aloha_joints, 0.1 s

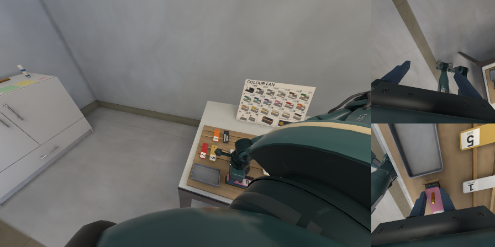R joints 66 95 -117 133 -129 54 13, 199 -369 52, 0 0 -100, 61 -79 0, 34. L joints 140 64 -123 105 113 -98 36, 405 340 400, 0 0 -100, 0 -100 0, 110. Torso joints 341. Base. Head -35 41. Camera 99 -48 612, 62 -43 -66, -57 -82 0
[2.444, 1.116, -2.148, 1.831, 1.969, -1.704, 0.634, 1.00, 1.158, 1.662, -2.045, 2.324, -2.244, 0.942, 0.225, 0.31, 0.341, 0.000, 0.000, 0.000, -0.602, 0.720]

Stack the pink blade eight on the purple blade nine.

[2.444, 1.116, -2.148, 1.831, 1.969, -1.704, 0.634, 1.00, 1.158, 1.661, -2.045, 2.325, -2.244, 0.942, 0.225, 0.45, 0.341, 0.000, 0.000, 0.000, -0.601, 0.720]
